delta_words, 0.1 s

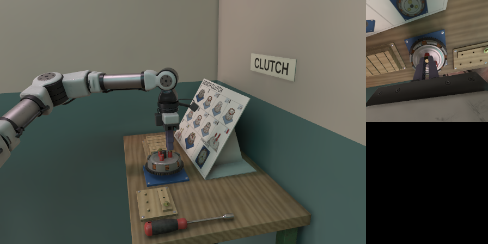R -52 359 850, 0 100 0, 23 0 -97, 9. Base. Camera 464, -1 31 95, 100 2 0

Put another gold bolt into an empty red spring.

R down 4 close 9 B500500500
